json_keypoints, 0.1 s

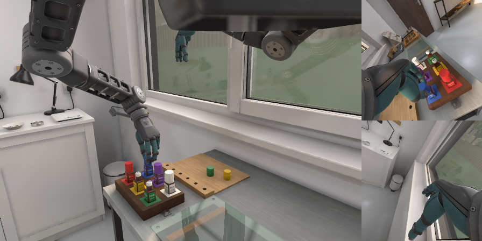R 672 -45 420, 0 0 -100, 100 1 0, 96, tips 15 -12 123, 21 106 124, 4 106 125, -13 107 122. L 429 159 95, 0 -1 -100, 93 37 0, 17, tips 15 -30 124, 25 -62 125, 6 -62 125, -10 -43 56. Camera -325 234 432, 93 -25 -27, -26 -96 -3
{"right": {"points": [672.1, -44.3, 540.4, 613.7, -45.0, 420.6, 729.7, -44.0, 420.2], "thumb": [15.0, -12.0, 123.1], "index": [21.1, 105.7, 124.2], "middle": [4.0, 106.3, 125.3], "ring": [-12.5, 106.7, 121.6]}, "left": {"points": [428.6, 160.7, 215.1, 445.9, 166.0, 95.0, 411.4, 152.4, 95.2], "thumb": [15.4, -29.6, 124.1], "index": [24.5, -61.6, 125.4], "middle": [6.2, -62.0, 125.1], "ring": [-9.9, -42.7, 55.6]}}

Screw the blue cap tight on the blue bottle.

{"right": {"points": [672.1, -44.5, 540.5, 613.7, -45.0, 420.7, 729.7, -44.2, 420.3]}, "left": {"points": [429.4, 159.9, 215.0, 440.2, 159.4, 95.0, 417.7, 159.7, 95.1], "thumb": [15.6, -43.6, 120.2], "index": [22.5, -53.4, 123.3], "middle": [5.7, -54.2, 122.2], "ring": [-9.9, -42.3, 56.2]}}
